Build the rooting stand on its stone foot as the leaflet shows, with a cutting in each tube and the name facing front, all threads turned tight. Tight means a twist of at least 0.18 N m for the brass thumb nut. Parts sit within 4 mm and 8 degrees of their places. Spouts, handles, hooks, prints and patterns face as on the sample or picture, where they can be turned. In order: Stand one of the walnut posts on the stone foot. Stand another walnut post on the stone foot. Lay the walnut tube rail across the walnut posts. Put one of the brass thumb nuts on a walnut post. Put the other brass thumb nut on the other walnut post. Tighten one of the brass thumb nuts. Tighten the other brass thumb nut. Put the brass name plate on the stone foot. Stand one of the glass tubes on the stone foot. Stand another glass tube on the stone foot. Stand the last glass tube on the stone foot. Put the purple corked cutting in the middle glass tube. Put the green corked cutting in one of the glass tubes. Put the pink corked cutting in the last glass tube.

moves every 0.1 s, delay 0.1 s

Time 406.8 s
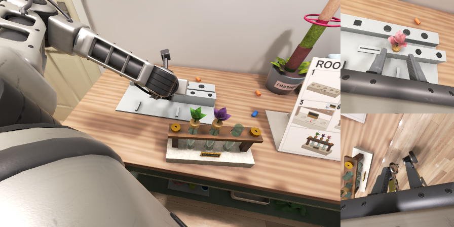C549 R578565271500600500551500414036e612503208 L502594365517567573597501476044e428528335 E540549

hold
hold
hold
L500502502499504499500
L500506505499507499500
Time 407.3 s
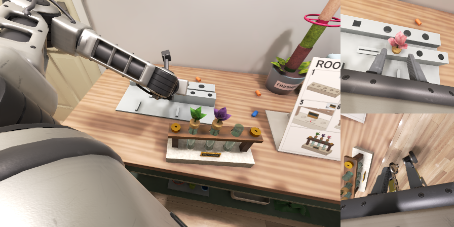C549 R578565271500600500551500414036e612503208 L502595365518567572597500476044e427528335 E540549

L502512512500505499500
L505516517500502500500
L505515515
L504510510
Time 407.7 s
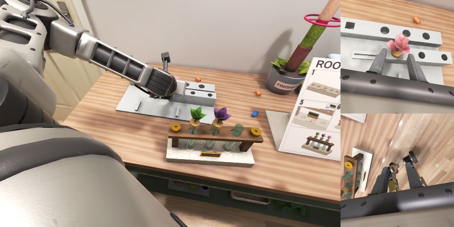C549 R578565271500600500551500414036e612503208 L503600370523567571595500470044e427529335 E540549

L501505505
hold
hold
L500499500500500500497
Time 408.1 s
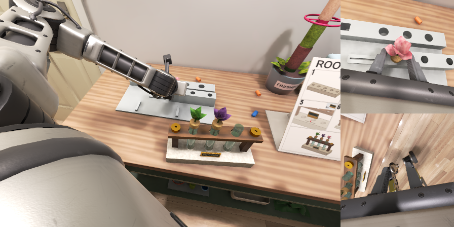C549 R578565271500600500551500414036e612503208 L504602373523567571595500470044e428530336 E540549

L500499500500500500496
L500500500
L500500500500500500497
hold
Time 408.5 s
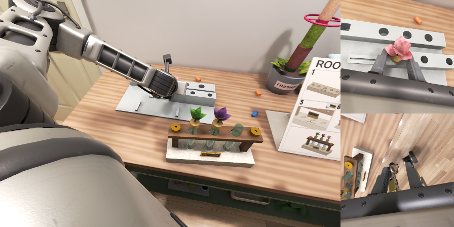C549 R578565271500600500551500414036e612503208 L504602373523567571595500470037e428530336 E540549

L500500500500500500497
hold
L500500500500500500497
hold
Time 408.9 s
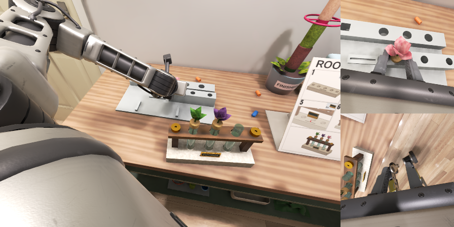C549 R578565271500600500551500414036e612503208 L504602373523567571595500470031e428530336 E540549

L500500500500500500497
hold
L500500500500500500497
hold
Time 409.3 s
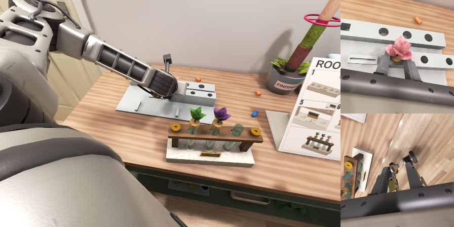C549 R578565271500600500551500414036e612503208 L504602373523567571595500470026e428530336 E540549

L500500500500500500497
hold
hold
hold
L500500500500500500497
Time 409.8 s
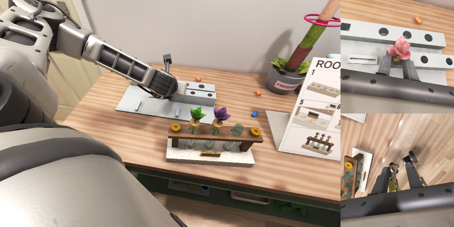C549 R578565271500600500551500414036e612503208 L504602373523567571595500470023e428530336 E540549

L500500500500500500496
hold
hold
L500490500
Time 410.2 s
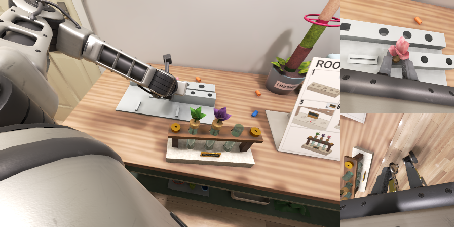C549 R578565271500600500551500414036e612503208 L504602373523567571595500470020e428530336 E540549

L500479500
L500471500e492488496
L501467500
L503470498500505500500
